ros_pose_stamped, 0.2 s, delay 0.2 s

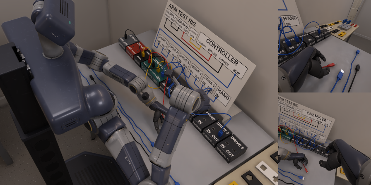R 385 -311 313, 0 34 -94, 100 1 0, 15, tips 15 26 125, 15 68 125, 6 43 74, -10 41 66, -22 39 60. L 368 -213 44, -35 -57 -75, -86 51 1, 15, tips 15 -26 124, 15 -68 126, 7 -44 74, -10 -40 66, -21 -39 59. Base. Camera -115 -774 1117, 35 57 -74, 85 -53 0
right_pose: {position: {x: 0.3852, y: -0.3110, z: 0.3135}, orientation: {x: -0.693, y: -0.700, z: -0.122, w: 0.122}}
right_gripper: {position: 0.0147}
right_thumb: {thumb_x: 0.0150, thumb_y: 0.0262, thumb_z: 0.1246}
right_index: {index_x: 0.0152, index_y: 0.0682, index_z: 0.1253}
right_middle: {middle_x: 0.0064, middle_y: 0.0435, middle_z: 0.0740}
right_ring: {ring_x: -0.0100, ring_y: 0.0406, ring_z: 0.0661}
right_little: {little_x: -0.0215, little_y: 0.0393, little_z: 0.0598}
left_pose: {position: {x: 0.3679, y: -0.2134, z: 0.0435}, orientation: {x: 0.464, y: -0.811, z: 0.173, w: 0.312}}
left_gripper: {position: 0.0150}
left_thumb: {thumb_x: 0.0145, thumb_y: -0.0259, thumb_z: 0.1241}
left_index: {index_x: 0.0152, index_y: -0.0682, index_z: 0.1256}
left_middle: {middle_x: 0.0066, middle_y: -0.0437, middle_z: 0.0744}
left_ring: {ring_x: -0.0098, ring_y: -0.0399, ring_z: 0.0660}
left_little: {little_x: -0.0210, little_y: -0.0394, little_z: 0.0595}
base: {forward: 0.0000, left: 0.0000, turn_left: 0.000}

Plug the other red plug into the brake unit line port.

right_pose: {position: {x: 0.3845, y: -0.3105, z: 0.3127}, orientation: {x: -0.693, y: -0.700, z: -0.121, w: 0.122}}
right_thumb: {thumb_x: 0.0149, thumb_y: 0.0262, thumb_z: 0.1246}
right_index: {index_x: 0.0149, index_y: 0.0685, index_z: 0.1255}
right_middle: {middle_x: 0.0063, middle_y: 0.0436, middle_z: 0.0742}
right_ring: {ring_x: -0.0100, ring_y: 0.0406, ring_z: 0.0658}
right_little: {little_x: -0.0213, little_y: 0.0393, little_z: 0.0598}
left_pose: {position: {x: 0.3620, y: -0.2266, z: 0.0365}, orientation: {x: 0.461, y: -0.813, z: 0.171, w: 0.313}}
left_gripper: {position: 0.0113}
left_thumb: {thumb_x: 0.0155, thumb_y: -0.0284, thumb_z: 0.1241}
left_index: {index_x: 0.0157, index_y: -0.0642, index_z: 0.1251}
left_middle: {middle_x: 0.0065, middle_y: -0.0439, middle_z: 0.0745}
left_ring: {ring_x: -0.0099, ring_y: -0.0399, ring_z: 0.0660}
left_little: {little_x: -0.0216, little_y: -0.0394, little_z: 0.0589}
base: {forward: 0.0001, left: 0.0000, turn_left: 0.000}
